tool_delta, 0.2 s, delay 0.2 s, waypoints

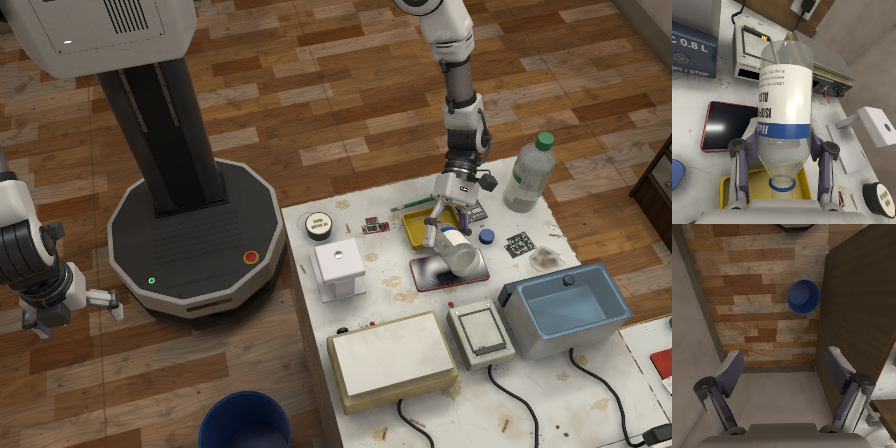R -395 826 358, 0 100 0, 97 0 26, 96. L 198 967 576, -23 44 -87, -89 -46 0, 55. Camera 1825, -1 84 54, 100 1 0

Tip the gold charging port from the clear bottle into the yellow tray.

R500500500500500500500 L498508500498505519491
